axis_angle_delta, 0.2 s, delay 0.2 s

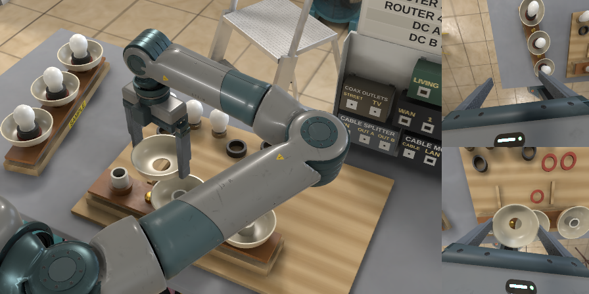R 485 -136 1026, 0 -1 -100, -24 -97 1, 120. L 564 410 1205, 0 0 -100, 0 -100 0, 128. Base. Camera -264 -633 1917, 65 31 -70, 43 -90 -1

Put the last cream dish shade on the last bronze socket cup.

right position: -2.5 8.9 -2.6; rotation: 0.97 0.21 0.15 0.5; gripper: 10.0
left position: 0.0 0.1 -0.1
base: 0.0 0.0 0.0
